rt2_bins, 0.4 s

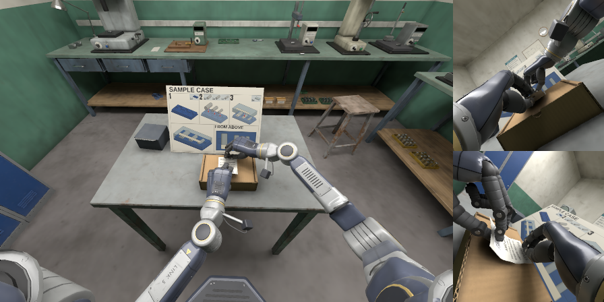R 569 8 78, 24 53 -81, 34 74 58, 0, tips 16 47 122, 24 54 125, 6 51 125, -10 41 61, -22 41 55. L 477 9 92, 80 -11 -59, -58 9 -81, 0, tips 15 -41 124, 24 -53 125, 7 -51 125, -10 -43 56, -22 -42 51. Base. Camera 111 2 594, 69 2 -73, 3 -100 0

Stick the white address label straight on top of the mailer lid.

0 128 128 128 128 128 128 254 130 138 120 127 123 125 127 122 125 127 128 125 128 129 126 128 128 128 128 128 128 255 129 132 129 129 126 129 129 125 129 128 128 128 128 128 128 128 128 128
